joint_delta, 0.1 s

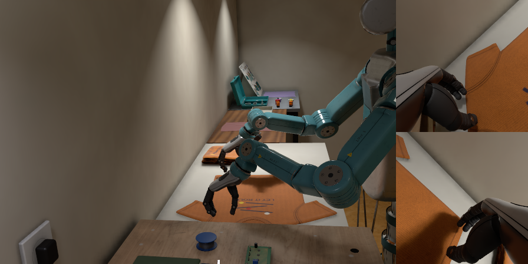R joints 44 15 -33 81 17 -71 23, 609 -157 42, 0 0 -100, 99 12 0, 42, tips 15 18 124, 21 75 126, 4 75 125. L joints 44 34 -46 96 21 -74 49, 564 221 41, -1 0 -100, -99 -11 1, 42, tips 15 -18 125, 21 -75 126, 4 -76 126. Torso joints 312. Base. Camera 277 1377 609, 28 -93 -25, -96 -27 -7

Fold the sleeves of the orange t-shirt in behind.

R497499499491499511498501t500500500i500499500m500500500 L496496498491495509500501t500500500i500500500m500500500 B500500500
